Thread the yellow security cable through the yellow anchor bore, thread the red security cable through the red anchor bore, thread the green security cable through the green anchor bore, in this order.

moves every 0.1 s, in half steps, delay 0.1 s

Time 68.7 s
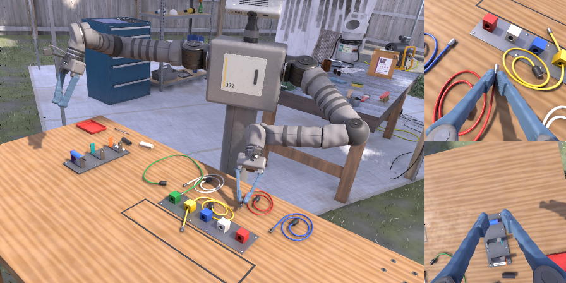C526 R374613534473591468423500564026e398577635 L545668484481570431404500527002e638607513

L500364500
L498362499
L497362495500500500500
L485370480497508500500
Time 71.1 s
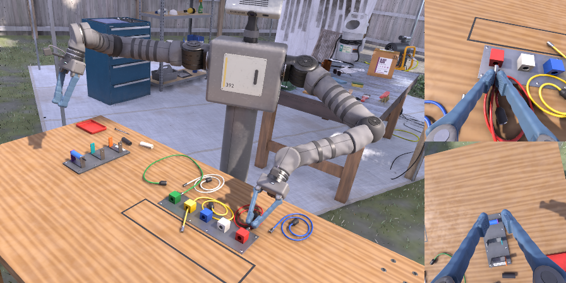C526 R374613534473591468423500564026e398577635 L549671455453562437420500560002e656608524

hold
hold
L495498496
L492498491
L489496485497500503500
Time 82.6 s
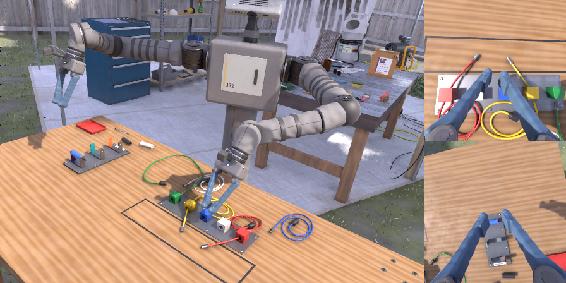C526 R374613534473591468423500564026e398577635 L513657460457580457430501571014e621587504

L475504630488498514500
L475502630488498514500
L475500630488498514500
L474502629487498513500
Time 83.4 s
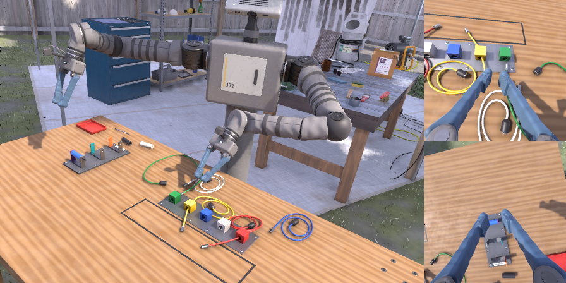C526 R374613534473591468423500564026e398577635 L506660502448567447429500570014e617603507

L489544517
hold
hold
hold
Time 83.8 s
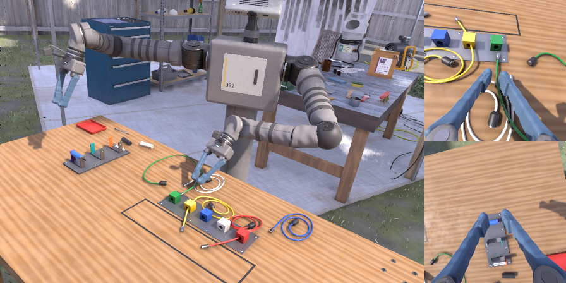C526 R374613534473591468423500564026e398577635 L503667508447564445428500569014e613611509

hold
L487502487499500502500
L476504475
L466506466496500502500
L463508464496500502500
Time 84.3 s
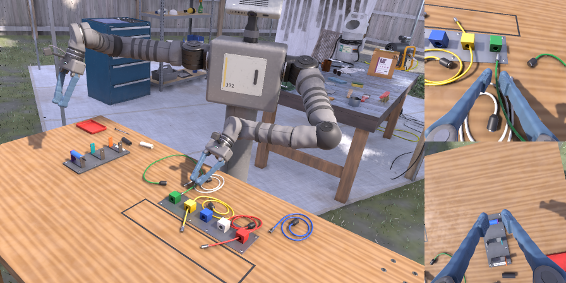C526 R374613534473591468423500564026e398577635 L501668505446564445428500569014e611611509

L464514468496502502500
L471518473497502503500
L481522482
L491522490
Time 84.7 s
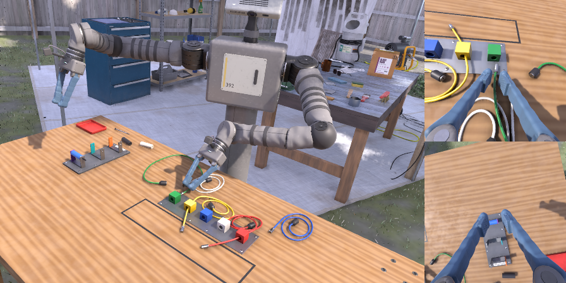C526 R374613534473591468423500564026e398577635 L496670500446562444428500570014e608611509

L498516496
hold
L500502500
L500502500500500500486
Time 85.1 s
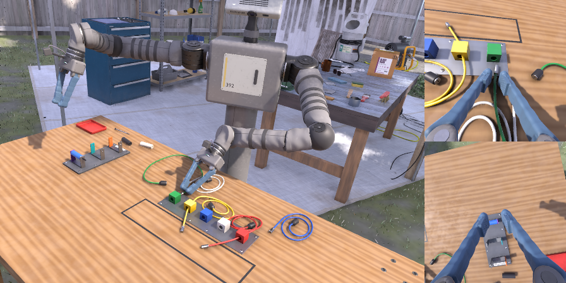C526 R374613534473591468423500564026e398577635 L494673499445562444429500570014e607613510

hold
hold
hold
hold
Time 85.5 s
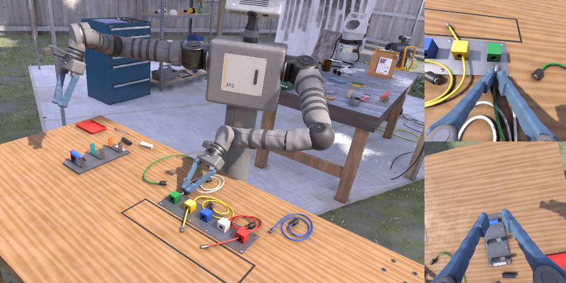C526 R374613534473591468423500564026e398577635 L494673499445562444429500570003e607613510

hold
L500496497500494500500
L501494496500490500500
L499494494500486500500
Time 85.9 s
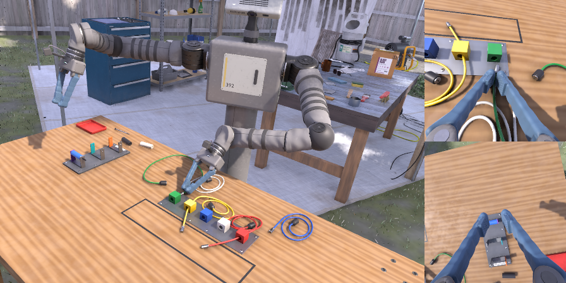C526 R374613534473591468423500564026e398577635 L494673499446562443428500569003e607613510

L499494494500486500500
L499494494500486500500
L499494494500486500500
hold
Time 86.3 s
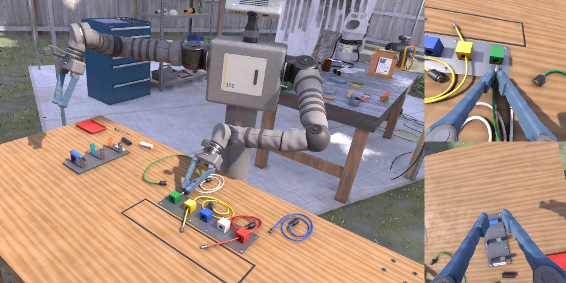C526 R374613534473591468423500564026e398577635 L494671498451562438422500562003e604616511

hold
hold
hold
L501494496
L501490493
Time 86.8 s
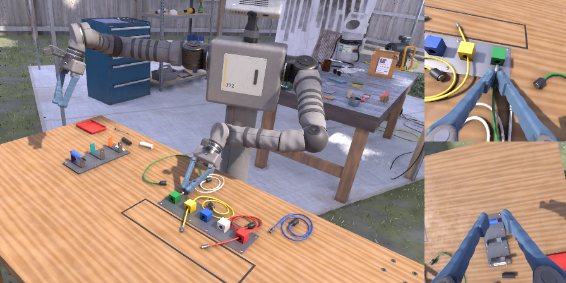C526 R374613534473591468423500564026e398577635 L494671497452562437420500560003e603616511

L501490493
hold
hold
hold
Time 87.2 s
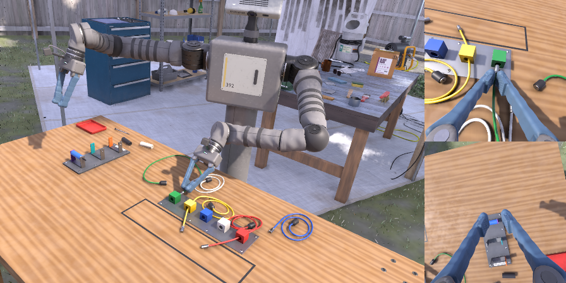C526 R374613534473591468423500564026e398577635 L494670496452562437420500560003e603615511

L495500496
L492500494499500502500
L488500490495500503500
L487500487492500506500
L487500487485500511500e495512506
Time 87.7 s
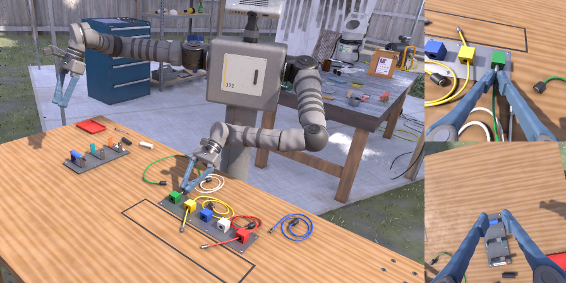C526 R374613534473591468423500564026e398577635 L493670495452560436420500560003e602616511

L487500484481500513500
L489500485479500516500
L489500485479500516500
L489498485479500516500
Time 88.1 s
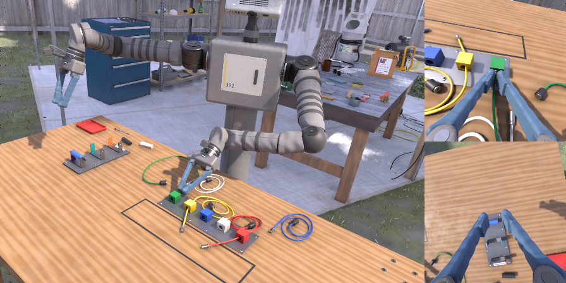C526 R374613534473591468423500564026e398577635 L491670493448549431420500560003e602619512

L490498487480500515517
L494500492487500510500
hold
L498498499
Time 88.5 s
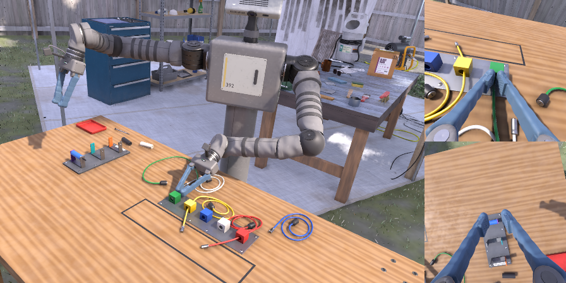C526 R374613534473591468423500564026e398577635 L489670491444538426420500560003e602622514

L498498499
hold
L497500500501500498500
L503490505508500494500
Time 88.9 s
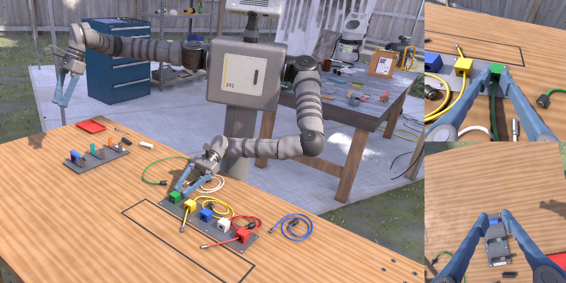C526 R374613534473591468423500564026e398577635 L490670491444537426420500560019e602622514

L510480516516500487517
L527482533523500482500
L540492549527500480500
L546502554527500480500
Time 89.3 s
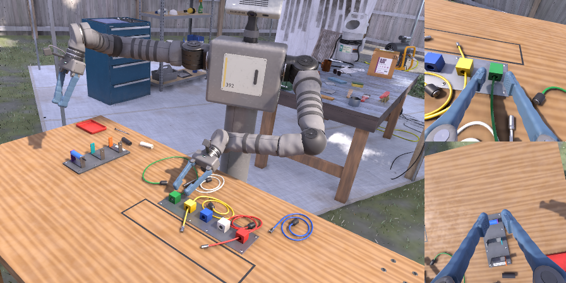C526 R374613534473591468423500564026e398577635 L492667494447548430420500560036e604619512

L543504549523500482500
L528504531516500487500
hold
L503502505
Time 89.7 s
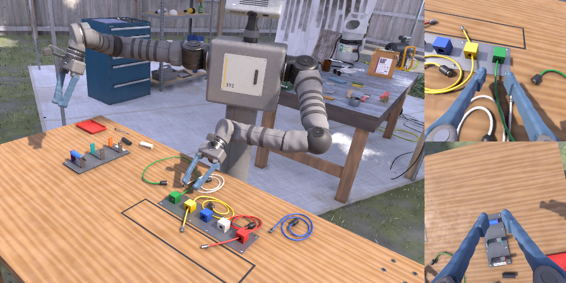C526 R374613534473591468423500564026e398577635 L499667502452561437420500561036e607618512

hold
hold
L500500500
L496506499500500500481
L488516495
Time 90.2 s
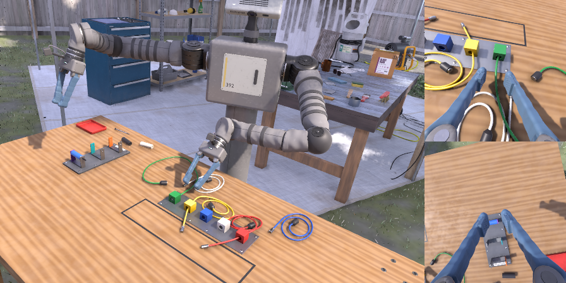C526 R374613534473591468423500564026e398577635 L499668502453562437420500560036e607618512

L485524493
L489528494e487504503
L494524498
hold
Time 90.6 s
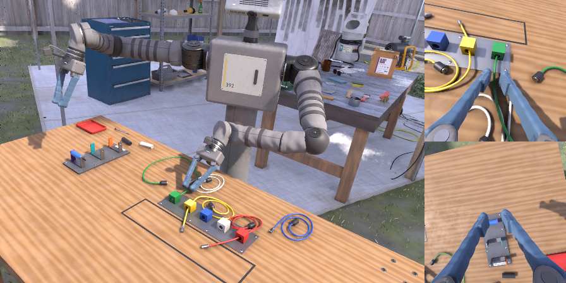C526 R374613534473591468423500564026e398577635 L497672501453561437420500560017e605619512

hold
hold
L500500500500500500483
hold
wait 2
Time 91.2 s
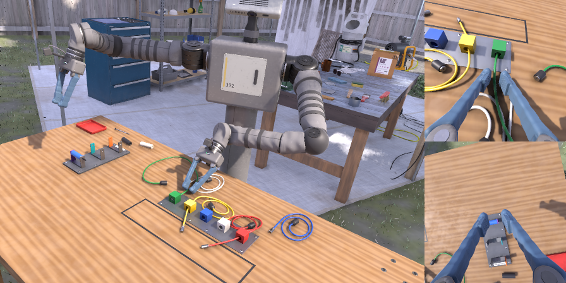C526 R374613534473591468423500564026e398577635 L497673501453561437420500560017e604619512

hold
hold
L495498493
L485494480
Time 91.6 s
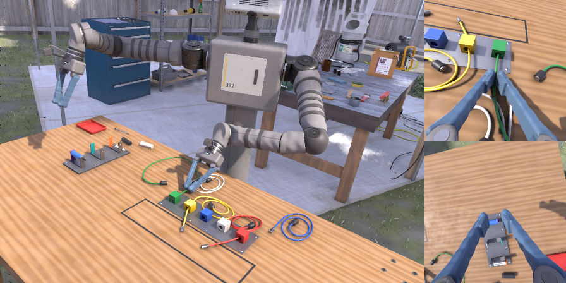C526 R374613534473591468423500564026e398577635 L497673501453562437420500560003e604619512

L477490468496500505500
L472490461491500508500
L473492464485500511500
L474494465483500512500
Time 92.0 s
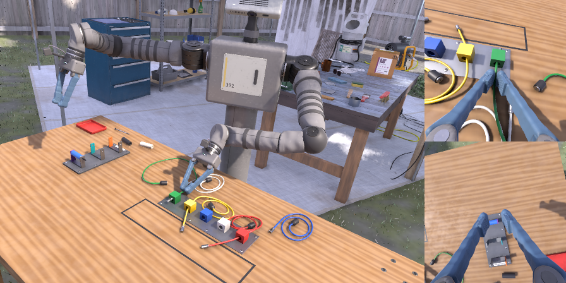C526 R374613534473591468423500564026e398577635 L492671495451557434420500560003e602618512

L479496472485500511517
hold
hold
hold
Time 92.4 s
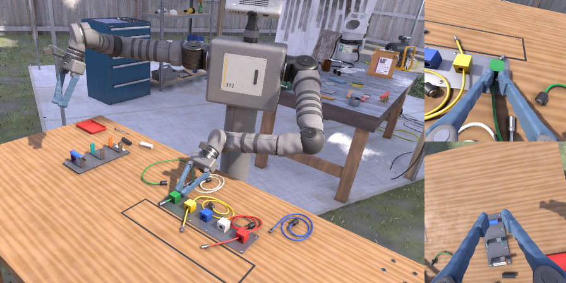C526 R374613534473591468423500564026e398577635 L490671491449551431420500560014e601619513

hold
hold
L498494499503500497510
L502480501512500492500
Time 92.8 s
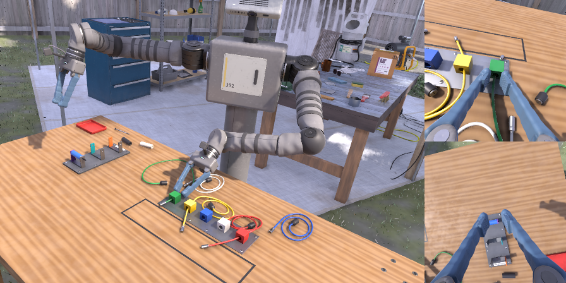C526 R374613534473591468423500564026e398577635 L490670492448551431420500560030e601619513

L502468504519500487500
L505462507523500482500
L505470507520500485500
L502480504
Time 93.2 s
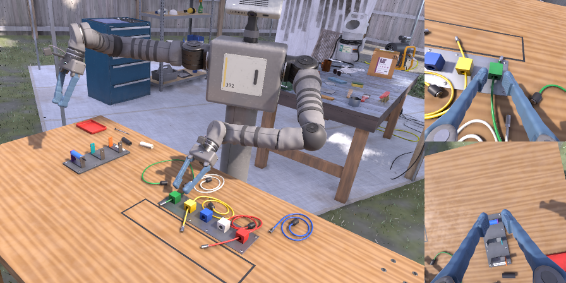C526 R374613534473591468423500564026e398577635 L490665492453562437420500560030e600612510

hold
L500498500501500498500
hold
hold
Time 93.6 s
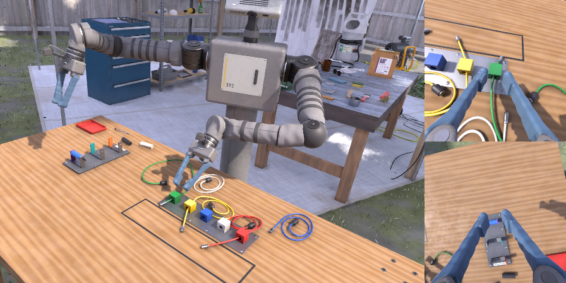C526 R374613534473591468423500564026e398577635 L490664492454564439420500560030e600611509

L487502487508506494500
L474502475517514486500
L459502461526522478500
L455502454530526473500
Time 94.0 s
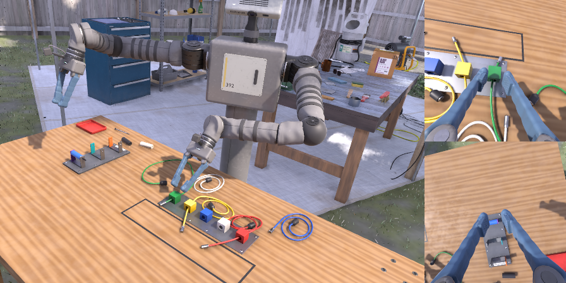C526 R374613534473591468423500564026e398577635 L488664490455570445423501564030e599608508

L451502449533528470500
L452504452531526472500
L461522465522520479500
L477544481513514487500
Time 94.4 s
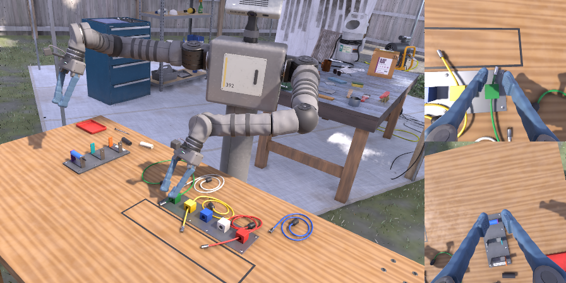C526 R374613534473591468423500564026e398577635 L478666481462587467435501576030e585596507

L492552494
L498546499501502498470
L502528501
L500514500500500500500
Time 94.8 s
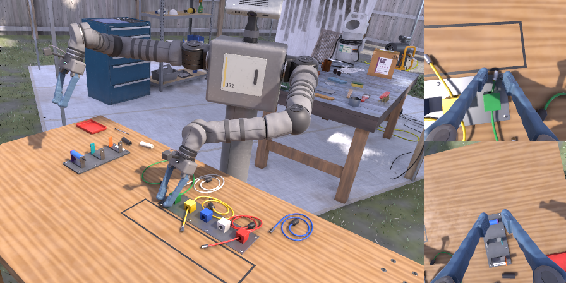C526 R374613534473591468423500564026e398577635 L477674480464588470437500578030e583600508

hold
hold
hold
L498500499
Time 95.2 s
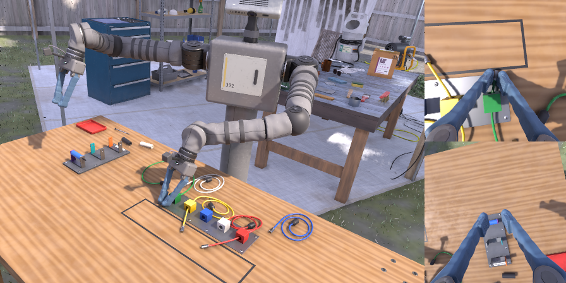C526 R374613534473591468423500564026e398577635 L477674480464588470437500578008e582600508

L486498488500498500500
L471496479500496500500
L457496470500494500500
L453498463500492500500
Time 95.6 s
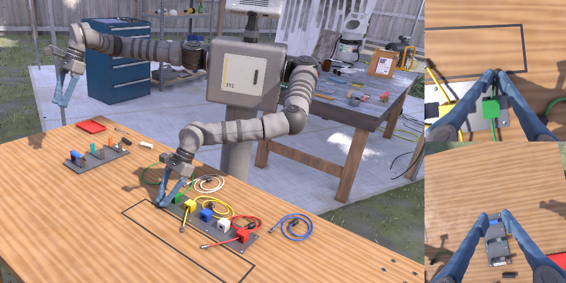C526 R374613534473591468423500564026e398577635 L473674477464589470436500577008e578600510

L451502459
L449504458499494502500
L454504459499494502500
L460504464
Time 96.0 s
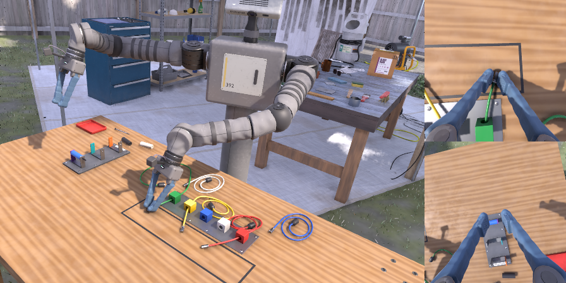C526 R374613534473591468423500564026e398577635 L465674470465589469433499574008e565601515

L474504475497496500500
hold
hold
hold
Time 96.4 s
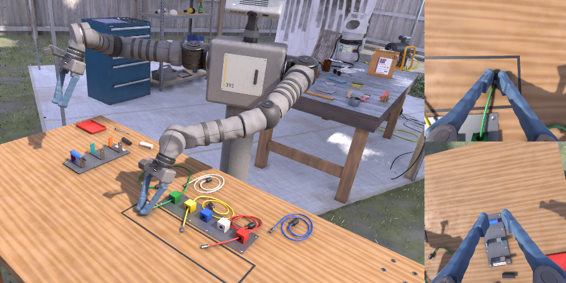C526 R374613534473591468423500564026e398577635 L461675467466588468432500573007e560601518

hold
hold
L500500500500500500519
hold
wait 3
